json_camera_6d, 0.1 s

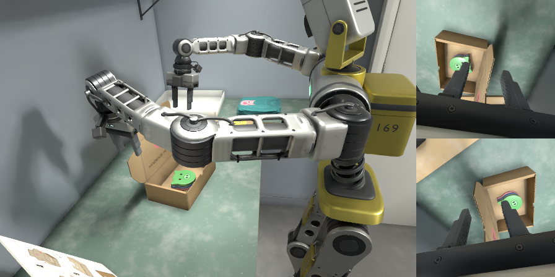R -98 -125 1043, -5 94 35, 90 19 -39, 49. L -226 30 790, 11 74 66, -92 -17 35, 50. Base. Camera 643, -6 -87 -50
{"right": {"position": [-0.098, -0.125, 1.043], "rotation": [0.432, -0.293, 0.853, 0.901, 0.188, -0.392], "gripper": 0.049}, "left": {"position": [-0.226, 0.030, 0.790], "rotation": [-0.369, 0.650, -0.664, -0.922, -0.169, 0.347], "gripper": 0.050}, "base": [0.000, 0.000, 0.000]}

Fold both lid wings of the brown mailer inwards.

{"right": {"position": [-0.102, -0.124, 1.049], "rotation": [0.392, -0.299, 0.870, 0.919, 0.175, -0.354], "gripper": 0.049}, "left": {"position": [-0.230, 0.030, 0.791], "rotation": [-0.369, 0.649, -0.665, -0.923, -0.172, 0.345], "gripper": 0.050}, "base": [0.000, 0.000, 0.000]}
